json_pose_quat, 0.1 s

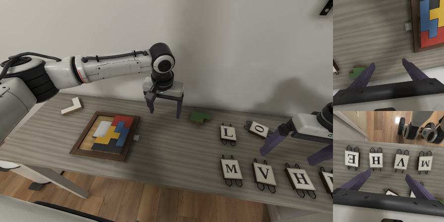R 427 -308 833, 0 0 -100, 0 100 0, 128. L 531 114 818, 14 0 -99, 2 100 1, 101. Base. Camera 147 18 1260, 66 15 -74, 23 -97 0
{"right": {"position": [0.427, -0.308, 0.833], "rotation": [0.000, 0.000, -1.000, 0.001], "gripper": 0.128}, "left": {"position": [0.531, 0.114, 0.818], "rotation": [0.071, 0.008, 0.997, 0.003], "gripper": 0.101}, "base": [0.000, 0.000, 0.000]}

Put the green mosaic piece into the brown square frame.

{"right": {"rotation": [0.000, 0.000, -1.000, 0.000]}, "left": {"position": [0.552, 0.054, 0.818], "rotation": [0.099, 0.025, 0.995, -0.001]}}
